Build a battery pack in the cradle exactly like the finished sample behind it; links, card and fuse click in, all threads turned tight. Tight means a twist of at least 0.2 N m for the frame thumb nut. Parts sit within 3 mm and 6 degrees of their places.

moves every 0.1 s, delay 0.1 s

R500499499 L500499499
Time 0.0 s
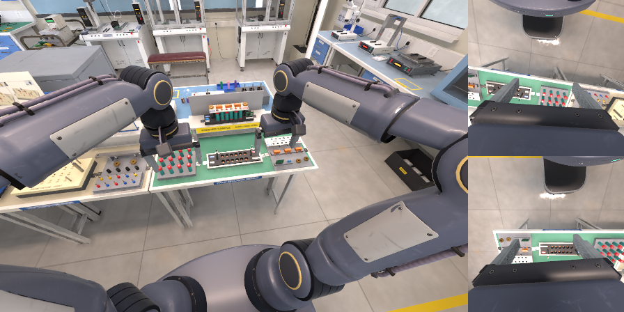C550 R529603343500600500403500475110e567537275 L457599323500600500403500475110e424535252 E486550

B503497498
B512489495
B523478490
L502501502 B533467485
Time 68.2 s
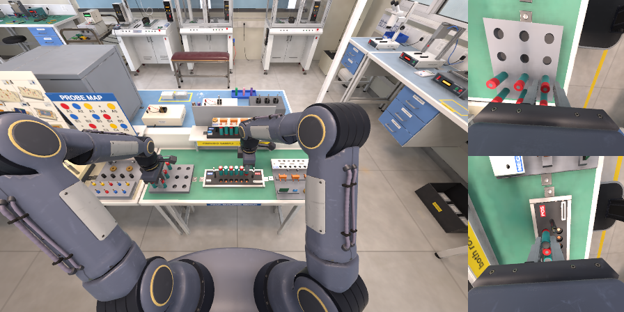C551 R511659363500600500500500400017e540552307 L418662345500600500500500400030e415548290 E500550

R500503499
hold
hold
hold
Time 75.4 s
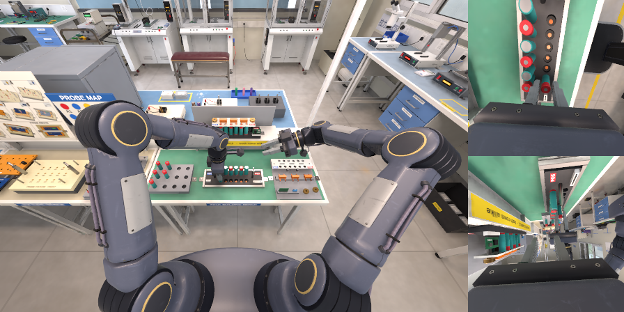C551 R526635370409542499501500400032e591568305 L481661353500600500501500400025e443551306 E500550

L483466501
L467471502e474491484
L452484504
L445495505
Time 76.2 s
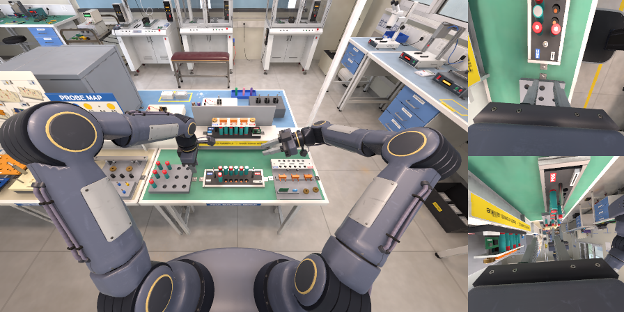C551 R526635370409542499501500400032e591568305 L452650356500600500500500400030e426547296 E500550

L443510502
L444510502
L450508502
L461506501
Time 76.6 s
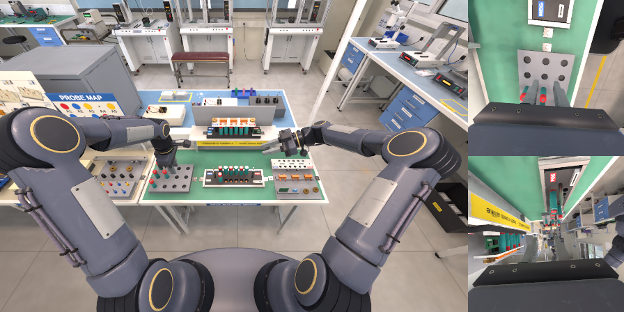C551 R526635370409542499501500400032e591568305 L428654357500600500501500400030e418549295 E500550

L478503500
L492501499
hold
hold
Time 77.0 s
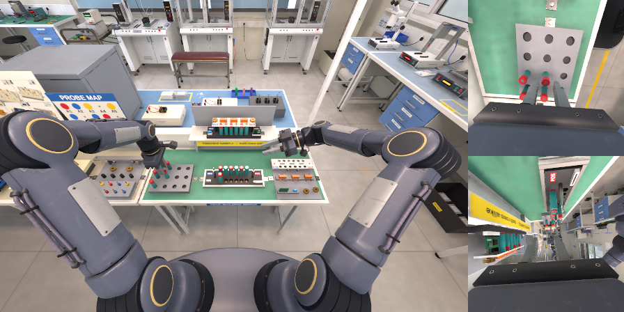C551 R526635370409542499501500400032e591568305 L418656358500600500500500400030e415550294 E500550

hold
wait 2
L502499499
hold
hold
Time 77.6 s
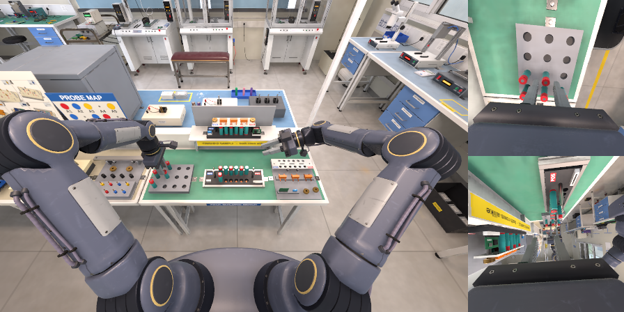C551 R526635370409542499501500400032e591568305 L418656358500600500500500400030e415550295 E500550

hold
L500506499e496505504
L500512499
L500516499
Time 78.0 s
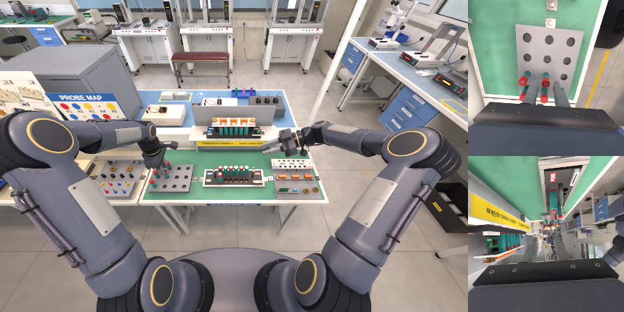C551 R526635370409542499501500400032e591568305 L418658358500600500501500400030e414551295 E500550

L500514499
L501509499
hold
hold
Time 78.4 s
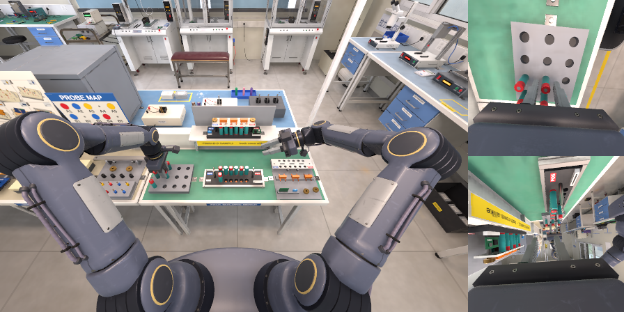C551 R526635370409542499501500400032e591568305 L418662358500600500500500400030e414553298 E500550

L500499499500500500470
hold
hold
hold
hold
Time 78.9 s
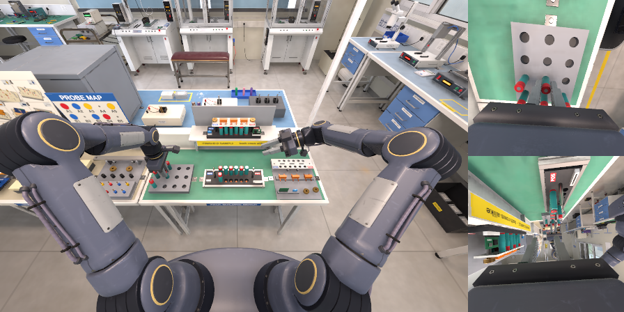C551 R526635370409542499501500400032e591568305 L418662358500600500500500400018e414553298 E500550

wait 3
L500492499
L500483499500500498500
L502470499501500494500
L504462498500500489500
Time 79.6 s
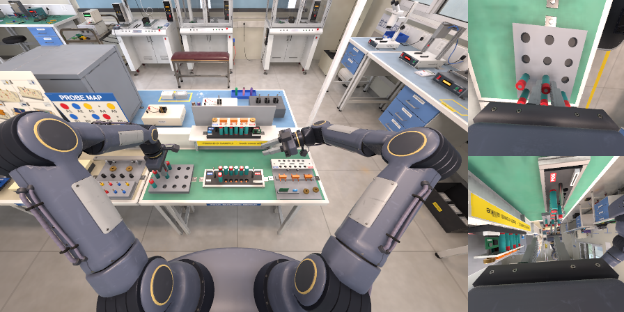C551 R526635370409542499501499400032e591568305 L419658358502600500501500400017e413551294 E500550

L511460496500500482500
R498499498 L519463493500500476500
R489497493500500503500 L528471490500500472500
R479493486500500506500 L534476488500500468500
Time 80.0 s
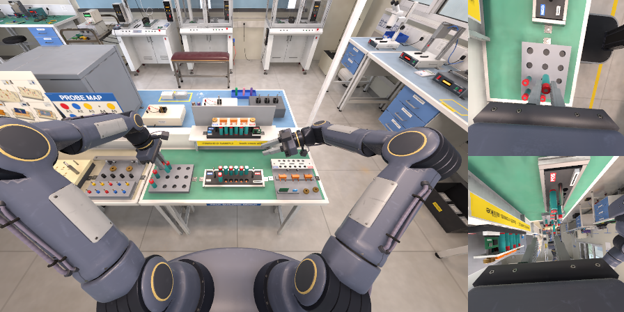C551 R526635370409542499501499400032e591568305 L423645356523597500501500400017e410549288 E500550

R468489479500500509500 L537482486500500467500
R460487474500500510500 L538483485500500467500
R454485471500500512500 L539482484500500467500
R455485471500501512500 L537481485500500467500
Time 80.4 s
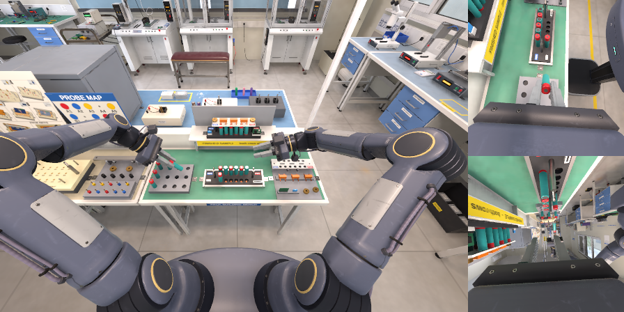C551 R512631361405530499501499400032e592566303 L439635351567574501501500400017e402551283 E500550

R455485470500500512500e501503503 L537480485500500466500e479517502
R456486471501500512500e500506506 L535480485500500467500e478519504
R455486471501500512500 L534480485499500467500
R456486471500500512500 L534480485500500468500
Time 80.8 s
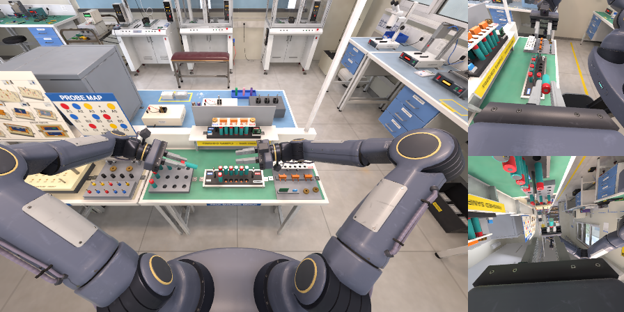C551 R493625350401514500500500400032e593569305 L454627345593537501501500400017e394558284 E500550

R464488476500500510500 L529482487500500472500
R473490481500500508500 L522485489500500478500
R486494489 L512491493500501488500
R495497495500500502500 L504497497500500496500
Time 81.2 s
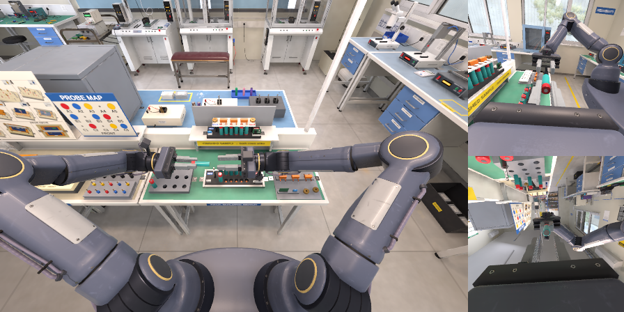C551 R481621341400502499501500400032e593574309 L464621341600504501501500400017e390564287 E500550

L501499498500500499500
hold
hold
hold
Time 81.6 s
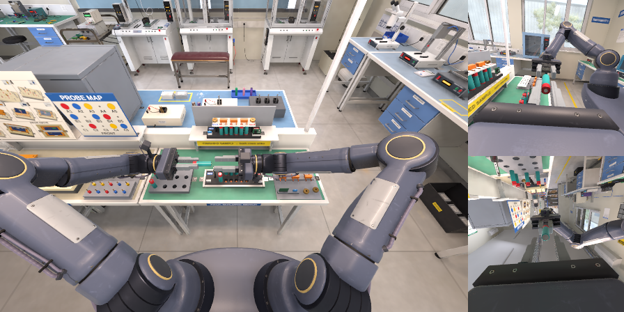C551 R479621340400500499501500400032e593575310 L465621340600500501501500400017e389566287 E500550

hold
hold
R501500500
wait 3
R497499498
R493500499
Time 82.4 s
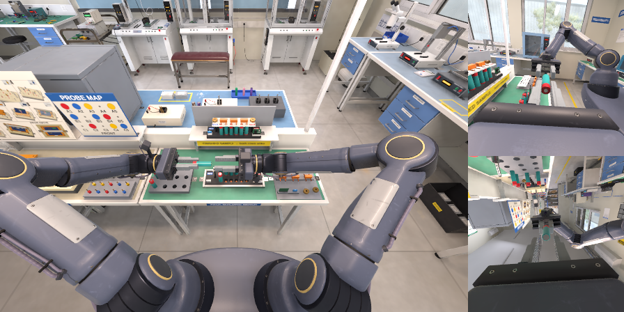C551 R479621341400500500500500400032e593575310 L465621340600500501501500400017e389566287 E500550

R487500499
R483500500
R484500499
R489501499
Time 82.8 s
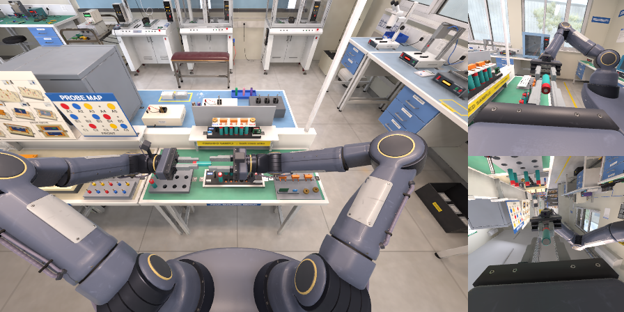C551 R473621341400500499501500400032e590577314 L465621340600500501501500400017e389566287 E500550

R495500499
hold
hold
R501500499500500500468
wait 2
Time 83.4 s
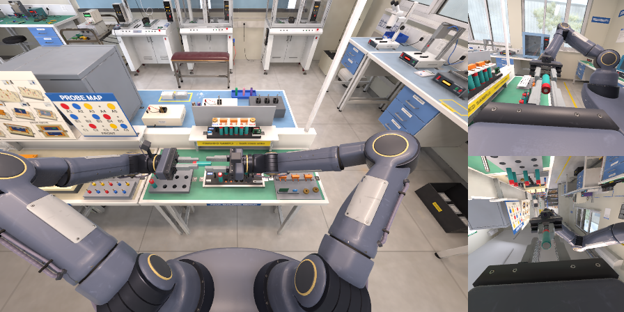C551 R471621341400500499501500400032e590578314 L465621340600500501501500400017e389566287 E500550

hold
hold
hold
hold
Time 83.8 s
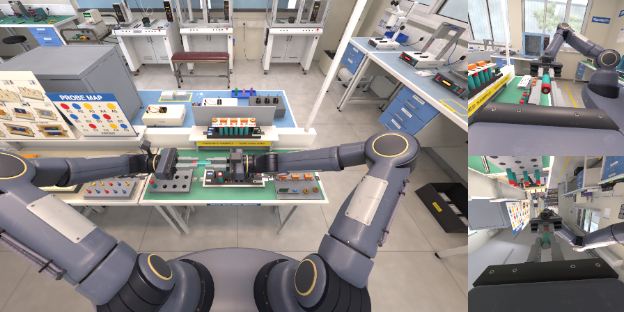C551 R471621341400500499501500400017e590578314 L465621341600500501501500400017e389566287 E500550

hold
L501500499500500500513
hold
hold
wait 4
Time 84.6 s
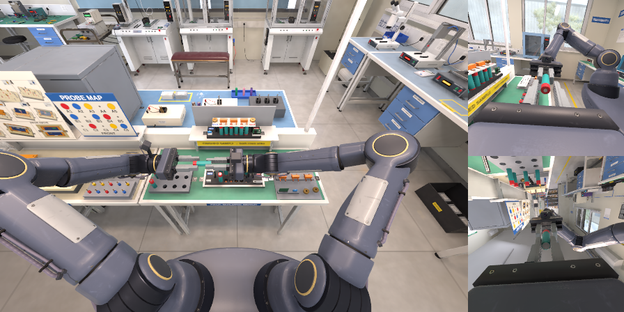C551 R471621341400500499501500400017e590578314 L465621341600500501501500400030e389566287 E500550

hold
R507500500500500497500 L489500500500500502500
R513502502500500492500 L477502503500500505500
R513505504500500483500 L469508509500500513500
R509508506500500476500 L470514515500501522500
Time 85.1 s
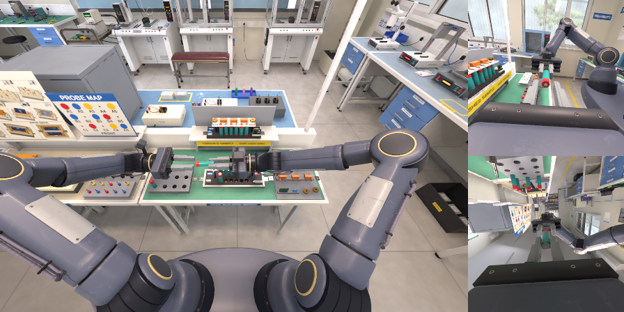C551 R475623342401512499501499400017e588570310 L457622342600508501501500400030e389564286 E500550

R507509508500500471500 L471518519500501528500
R507510508500500470500 L472519522501500531500
R507509509501500469500 L472520523501500532500
R508509509500500470500 L471519523500500532500
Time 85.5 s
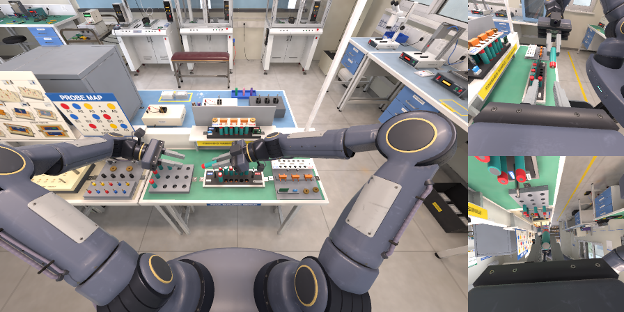C551 R477627345411546499501499400017e578555303 L447629350591542500500500400030e394559286 E500550

R508508509500500470500 L470519522500499531500
R509508508500500470500 L470518522501499531500
R509507508500501470500 L470518522501500532500
R510507508500501470500 L470517522500500532500
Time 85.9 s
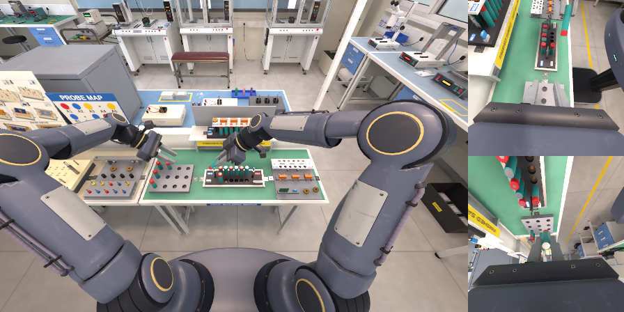C551 R481630349438578499501500400017e561545296 L434637359564577500501500400030e401555289 E500550

R510508507500500470500 L472518520500500531500
R510509505500500470500e452500500 L474520517500500531500
R510511504500500472500 L478525514500500529500
R509512503500500475500 L483528510500500525500e517505519
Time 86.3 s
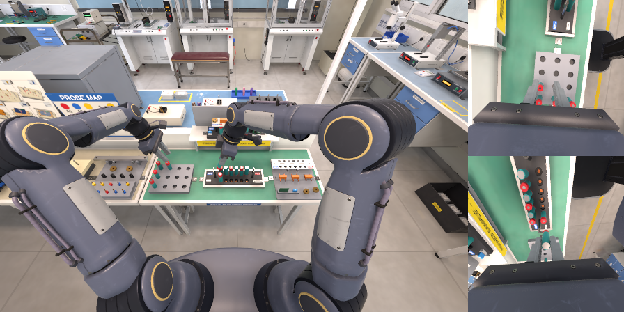C551 R485633352475597500500500400017e543543294 L422645368525597500501500400030e410554296 E500550

R507514502500500481500 L489527505500500519500
R504512500500500487500 L495523501500500514500
R503507499500500493500 L499514499
L501504499501501503500
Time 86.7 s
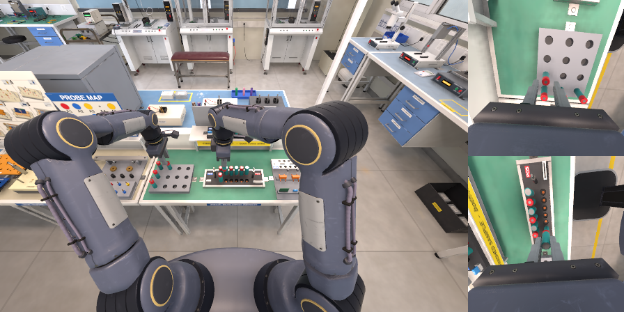C551 R487638353499600500500500400017e530546295 L418656370501600500501500400030e416556302 E500550

hold
L501499498500500500500
hold
hold
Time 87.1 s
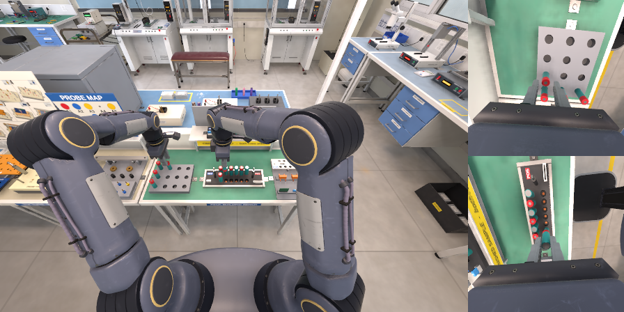C551 R487638354500600500500500400017e529546296 L418656370500600500500500400030e417556303 E500550

hold
hold
hold
L502499499
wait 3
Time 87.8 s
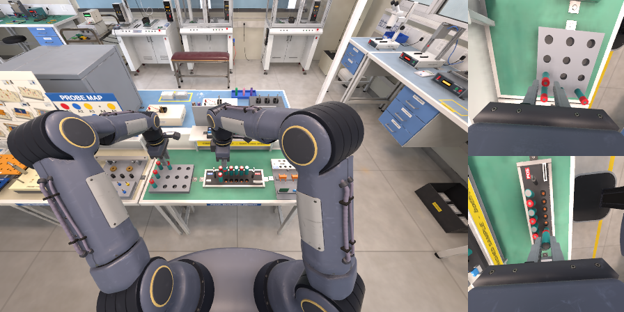C551 R487638353500600500500500400017e529546296 L418656370501600500500500400030e417556303 E500550

R502510499 L501505499
R503521499 L501511499
R503533499499500500500 L501516499
R502536499 L501514499
R501533499 L501509499
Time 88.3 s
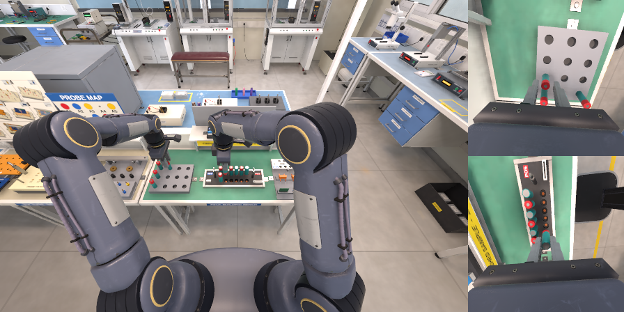C551 R487646354500600500500500400017e528548298 L418660370501600500500500400030e417558305 E500550

R501525499
R501518499
R501513499
R501507499
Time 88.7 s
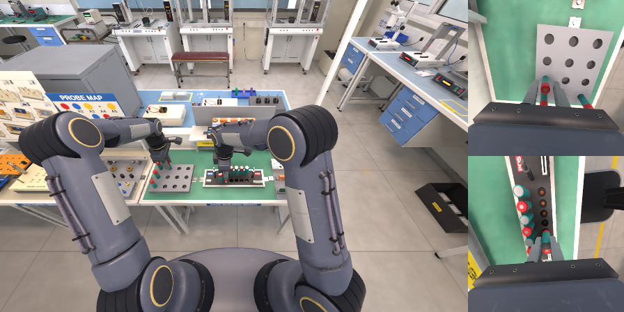C551 R488658353500600499500499400017e525553303 L418663370501600500500500400030e417559306 E500550

R501505499
hold
hold
hold
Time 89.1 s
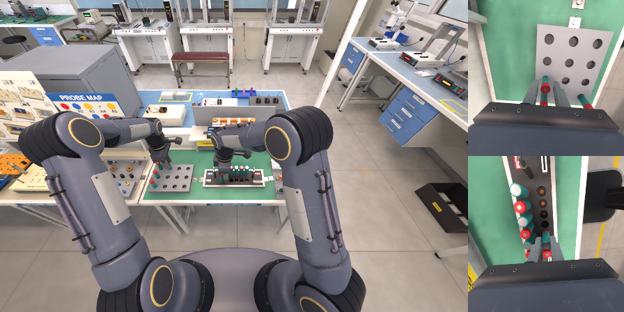C551 R488660353500600499500499400017e524553304 L419663370501600500500500400030e417559306 E500550

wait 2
R501501499 L501499499500500501470
R501504499500500500510
R501503499500500500508
R501501499
hold
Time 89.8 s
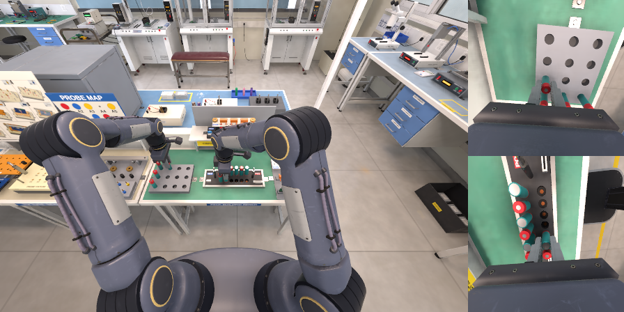C551 R488661353500600499500499400017e524554304 L419663370500600500500500400017e417559306 E500550

hold
hold
hold
hold
R501486499 L501492499
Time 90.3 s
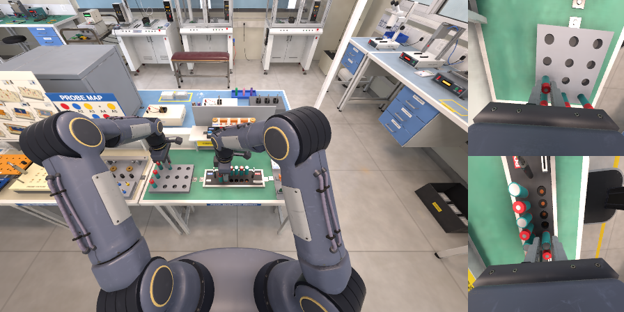C551 R488661353500600499500499400025e524554304 L419663370500600500500500400017e417559306 E500550

R503473500501500501507 L501484499
R511465503501500507500 L501472499
R521467506500500514500 L501463499
R532475510500500522500 L505454499
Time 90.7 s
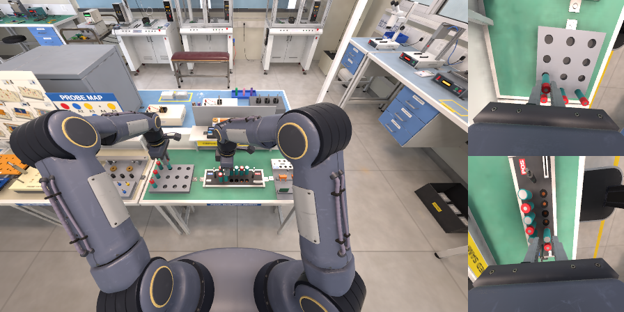C551 R492650355491600500500500400032e535548301 L419653370500600500500500400017e418555302 E500550

R539482513500500528500e569497501 L512452497
R544487515500500531500 L527463493
R545487516500500532500 L542478490
R545487515500500532500 L552492487
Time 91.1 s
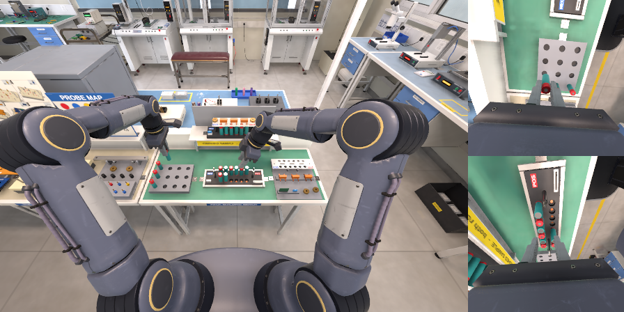C551 R505644360457590500500500400032e556547301 L426639369500600500500500400017e420550297 E500550

R545487515500500532500 L554497487
R545486515500500531500 L554500486
R544486515500500530500 L554500487e515497502
R539487512500500527500 L555500487e516498504
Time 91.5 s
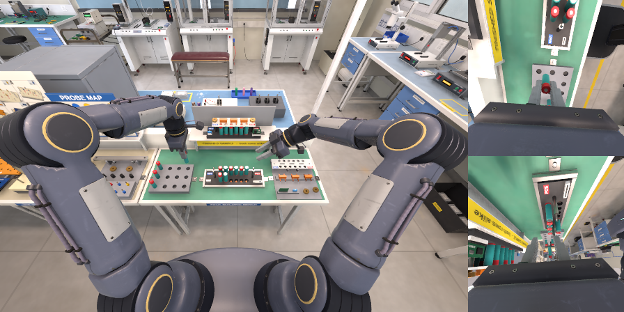C551 R526638368419559500500500400032e585560303 L450638363499600500500500400017e428546295 E500550

R530490508500500521500 L554499487e518499505
R517494504500500512500 L556499486
R506498501 L555500486
R499499500500500501500 L555500486500500499500
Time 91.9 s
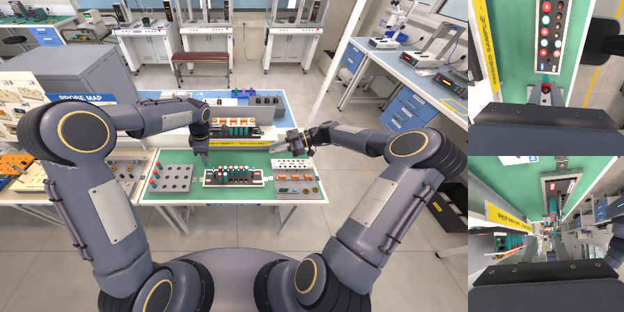C551 R534635370409542500500500400032e592567304 L472638358499600500500500400017e436546297 E500550

R499500499 L553499487
L544499489
L534500491
L519500495
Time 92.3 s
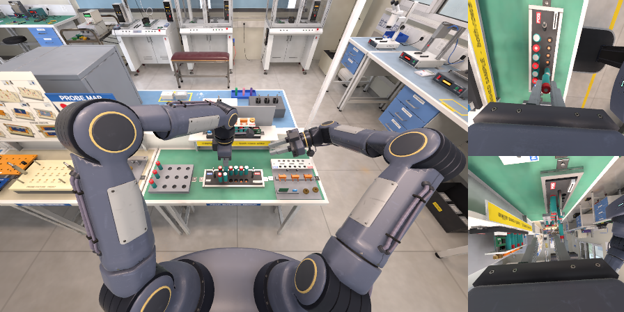C551 R534635370409542500500500400032e592568305 L491638354500600500500500400017e446546299 E500550

hold
hold
hold
hold
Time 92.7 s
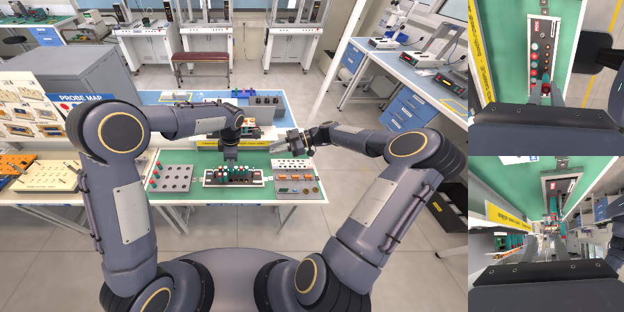C551 R534635370409542500500500400032e592568305 L493638354500600500500500400017e447546299 E500550

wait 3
R498499499 L497499499
R497499499
hold
hold
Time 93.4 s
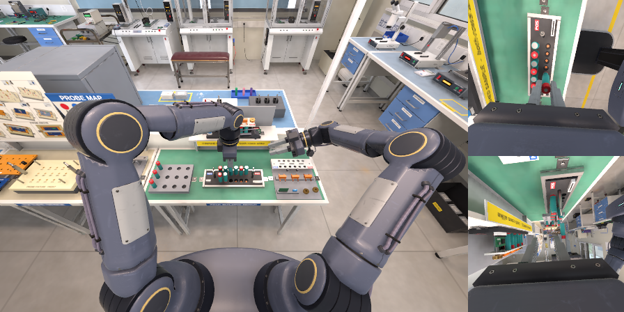C551 R533635370409542500500500400032e592567305 L493638354500600500500500400017e447546299 E500550

hold
L499510499
L499521498
L499532498
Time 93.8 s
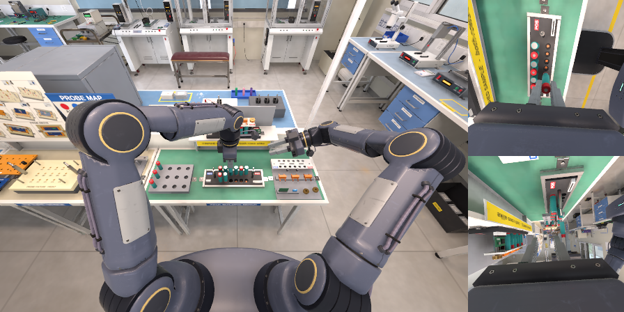C551 R533635370409542500500500400032e592567305 L493642354500600500500500400017e447547301 E500550

L500536499
L499533499e505513515
L499525499e503511513
L499517499
